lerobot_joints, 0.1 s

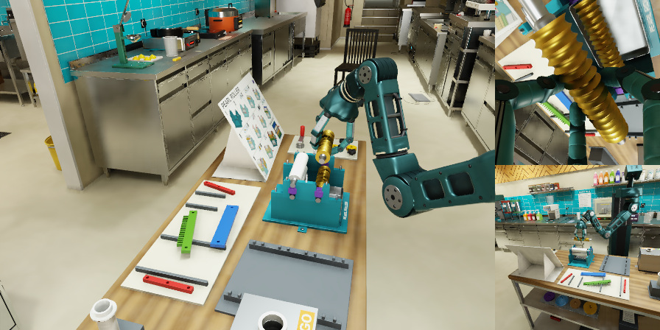R joints 79 44 109 7 -100 -162, 236 -511 209, 31 -15 -94, -5 98 -17, 36, tips 0 -23 150, 30 17 153, -19 11 150. Torso joints 627. Base. Camera 554 308 603, -13 -88 -47, -99 16 -3
{"j1.pos": 78.7, "j2.pos": 43.7, "j3.pos": 108.5, "j4.pos": 6.6, "j5.pos": -100.0, "j6.pos": -162.0, "grip.pos": 25, "thumb_x.pos": 0.0, "thumb_y.pos": -22.6, "thumb_z.pos": 149.9, "index_x.pos": 30.2, "index_y.pos": 17.4, "index_z.pos": 152.8, "middle_x.pos": -19.0, "middle_y.pos": 11.0, "middle_z.pos": 149.8, "t1.pos": 627.2, "forward.pos": 0.0, "left.pos": 0.0, "turn_left.pos": 0.0}

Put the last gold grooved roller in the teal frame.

{"j1.pos": 78.7, "j2.pos": 44.3, "j3.pos": 108.8, "j4.pos": 6.6, "j5.pos": -101.0, "j6.pos": -162.0, "grip.pos": 15, "thumb_x.pos": 0.0, "thumb_y.pos": -15.7, "thumb_z.pos": 147.1, "index_x.pos": 8.0, "index_y.pos": 4.7, "index_z.pos": 143.3, "middle_x.pos": -8.5, "middle_y.pos": 4.6, "middle_z.pos": 143.8, "t1.pos": 602.7, "forward.pos": 0.2, "left.pos": 0.0, "turn_left.pos": 0.0}
